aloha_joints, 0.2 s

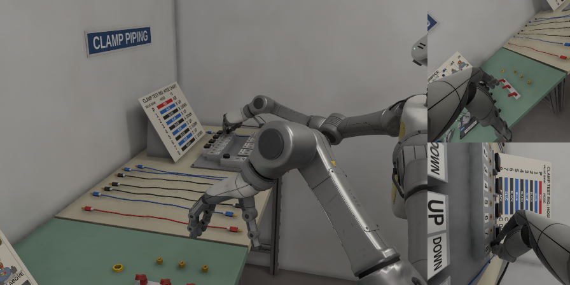R joints 51 42 1 44 -130 46 101, 881 -512 918, 51 -51 -69, 73 68 4, 0, tips 17 39 134, 17 62 135, 7 48 68, -11 46 60. L joints -12 70 48 135 81 -97 27, 403 528 1052, 0 0 -100, -100 0 0, 104, tips 9 10 133, 25 -112 135, 7 -113 135, -11 -113 131. Torso joints 650. Base. Camera 120 1146 1469, 43 -85 -32, -89 -45 -1
[-0.204, 1.217, 0.837, 2.356, 1.416, -1.689, 0.468, 1.00, 0.009, 0.010, 0.133, 0.025, -0.112, 0.135, 0.007, -0.113, 0.135, -0.011, -0.113, 0.131, 0.883, 0.731, 0.013, 0.770, -2.272, 0.804, 1.761, 0.00, 0.017, 0.039, 0.134, 0.017, 0.062, 0.135, 0.007, 0.048, 0.068, -0.011, 0.046, 0.060, 0.650, 0.000, 0.000, 0.000]

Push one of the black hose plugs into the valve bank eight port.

[-0.204, 1.217, 0.835, 2.356, 1.415, -1.688, 0.469, 1.00, 0.009, 0.010, 0.133, 0.025, -0.112, 0.135, 0.007, -0.113, 0.135, -0.011, -0.113, 0.131, 0.883, 0.729, 0.014, 0.764, -2.269, 0.797, 1.754, 0.01, 0.017, 0.038, 0.134, 0.017, 0.063, 0.135, 0.007, 0.048, 0.068, -0.011, 0.045, 0.061, 0.650, 0.000, 0.000, 0.000]
